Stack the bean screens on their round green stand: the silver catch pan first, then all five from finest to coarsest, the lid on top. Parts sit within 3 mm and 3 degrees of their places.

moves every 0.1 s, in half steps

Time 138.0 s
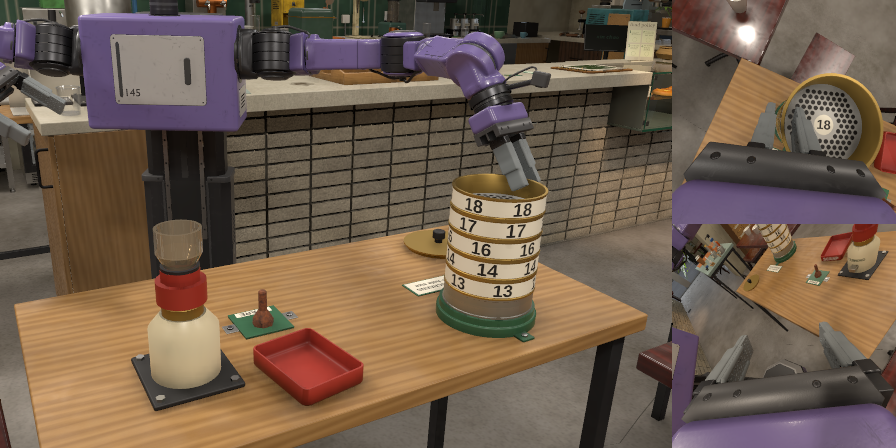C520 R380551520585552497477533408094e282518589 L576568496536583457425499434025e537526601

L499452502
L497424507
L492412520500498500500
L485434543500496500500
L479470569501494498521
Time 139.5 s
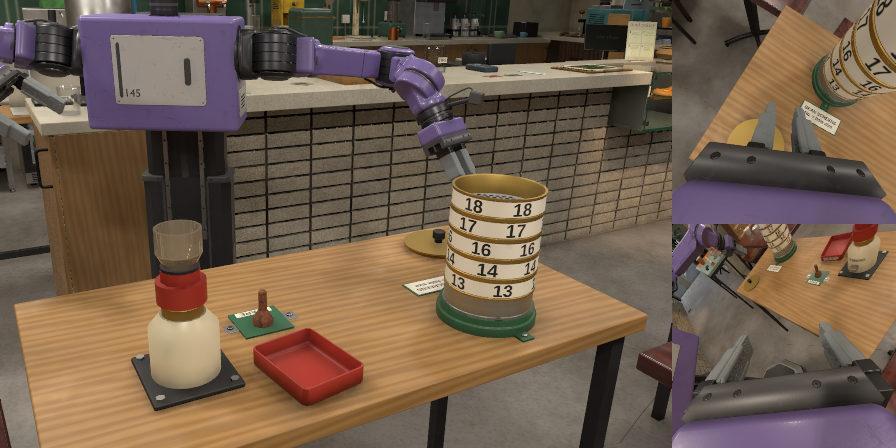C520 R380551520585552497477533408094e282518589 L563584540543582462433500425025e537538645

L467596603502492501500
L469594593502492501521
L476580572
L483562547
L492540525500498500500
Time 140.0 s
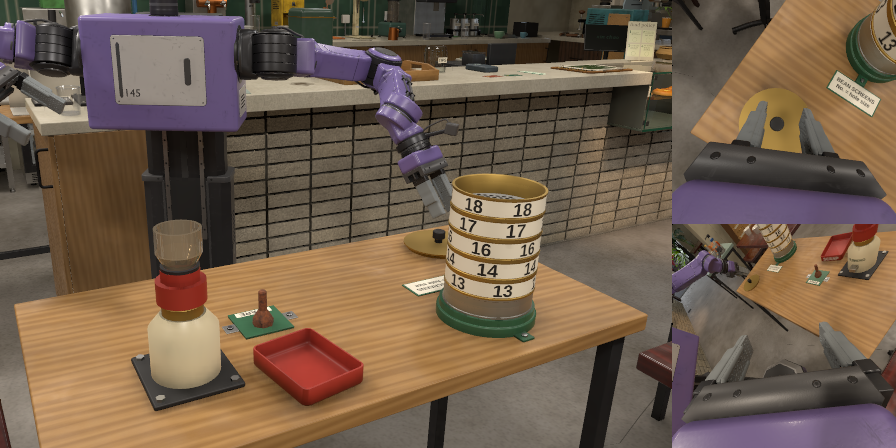C520 R380551520585552497477533408094e282518589 L557601558544582464437500423046e530541660

hold
hold
hold
hold
L499516502
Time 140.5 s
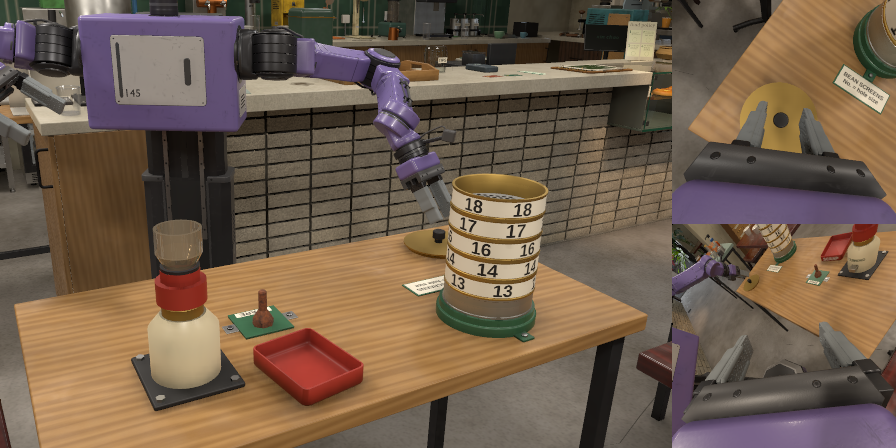C520 R380551520585552497477533408094e282518589 L557603559544582464437500422046e529541661

L499534502
L499548502
L500548500
L500540500
L500528500
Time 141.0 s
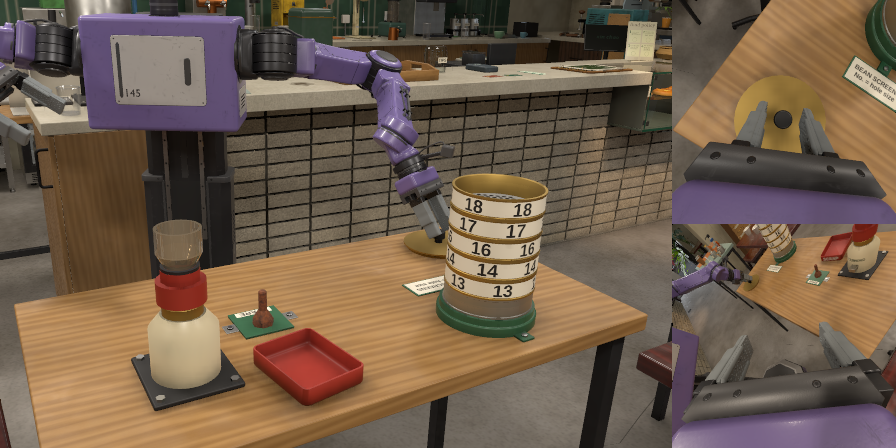C520 R380551520585552497477533408094e282518589 L557612559544582464437500422046e530543659

L500518500
hold
hold
L500500500499500502460
L500498500499500502460
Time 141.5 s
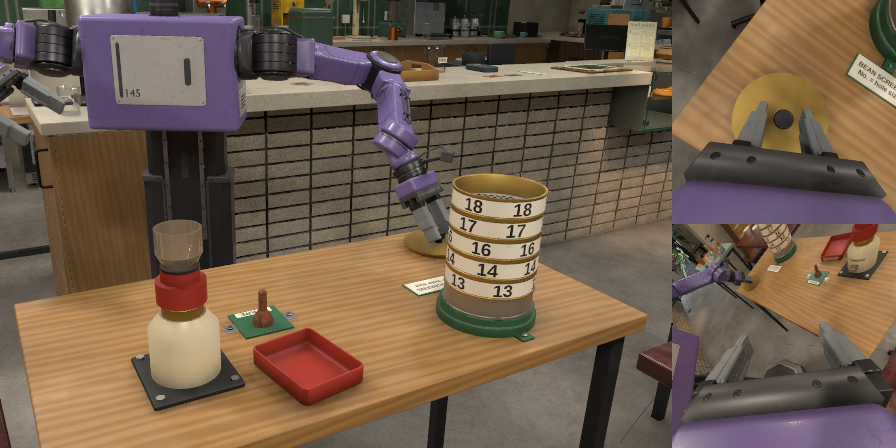C520 R380551520585552497477533408094e282518589 L557614559544582464437500422029e530543659

L500498500500500500460
L500498500500500500490
L500496500500500500490
L500480500500500500490
L499462502
L497450501
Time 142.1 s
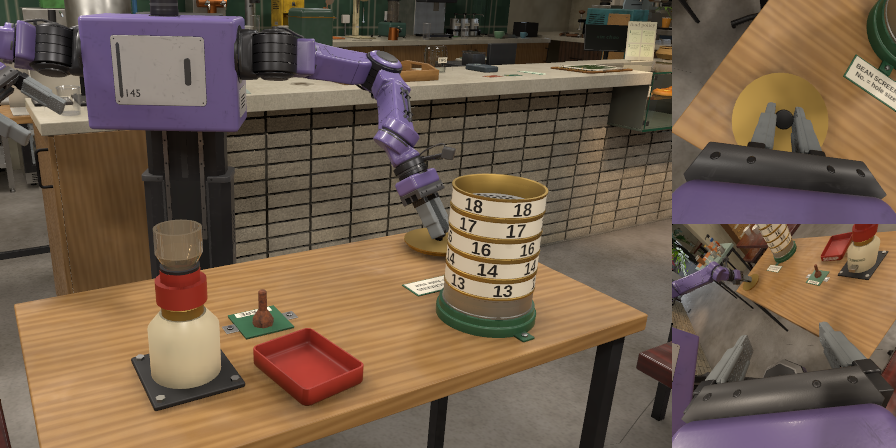C520 R380551520585552497477533408094e282518589 L557611559544582464437500422025e530543659

L499450502
L498464499
L500480500
hold
hold
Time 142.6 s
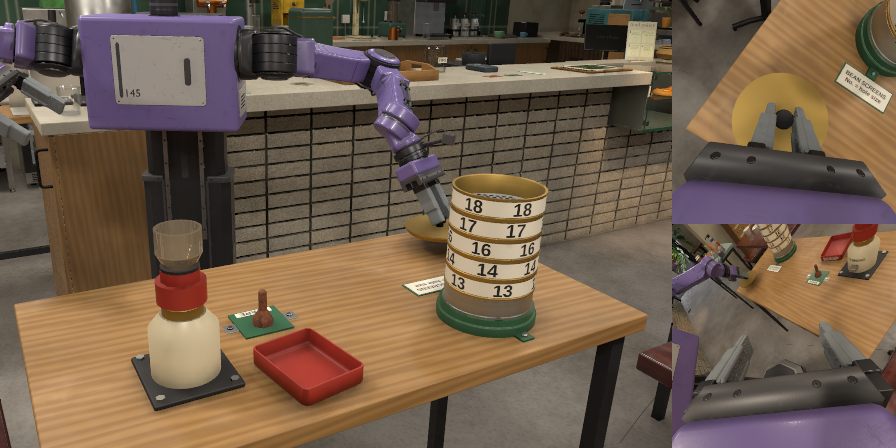C520 R380551520585552497477533408094e282518589 L557605559544582464437500422025e529542661

L500498500
hold
L500486500
L500464500
L499432497e499482508
L500400494
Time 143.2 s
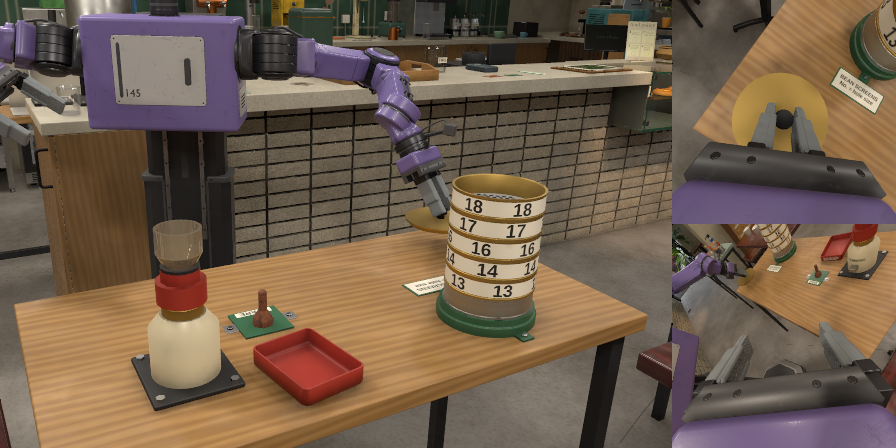C520 R380551520585552497477533408094e282518589 L557599559544582464437500422025e529541661

L501378481500502500500
L503368465500504500500
L503370445500506500500
L505376427500506500500
L508384410500508500500
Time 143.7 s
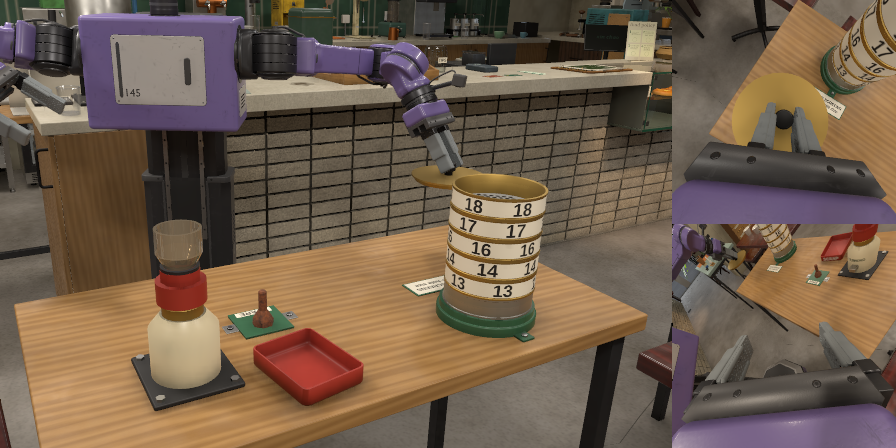C520 R380551520585552497477533408094e282518589 L558573550543583463435500424025e533537655

L508392400500510500500
L509400390498510499500
L508408383498510499500
L508418376499510497500
L509428370499512497500
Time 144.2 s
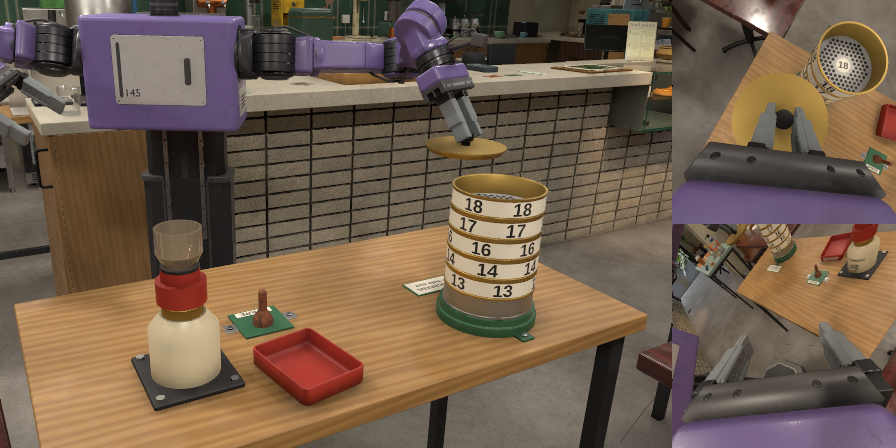C520 R380551520585552497477533408094e282518589 L560555527540583461430500429025e540532632

L511444364499514497500
L512460361498514499500
L512480356498514499500
L513498354498514499500
L511516364499512497500
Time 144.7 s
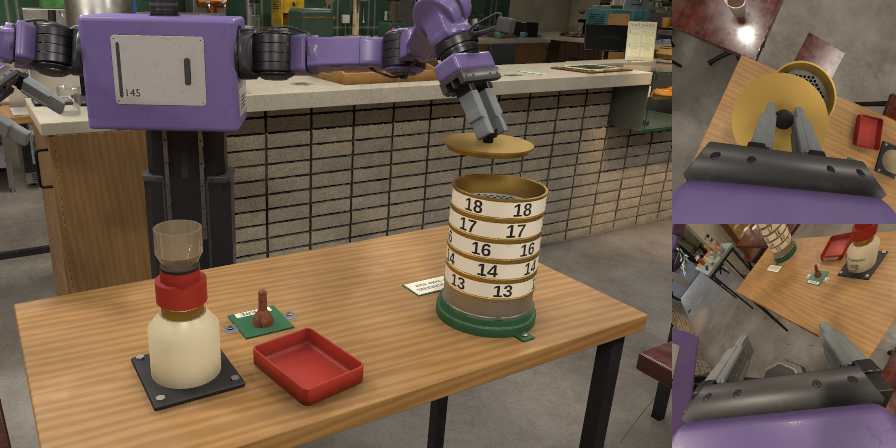C520 R380551520585553497477533408094e282518589 L562549499535583457423500436025e538526606

L510532383499510497500e463498399
L508542415499508497500
L507544451
L504542480
L503534497
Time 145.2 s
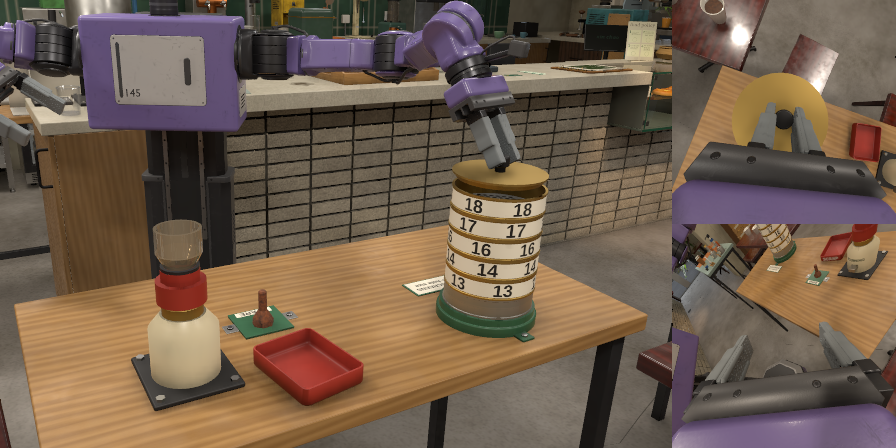C520 R380551520585552497477533408094e282518589 L563557485534583455420500439025e532526591

L504526501
L501522503
L500516500
hold
hold
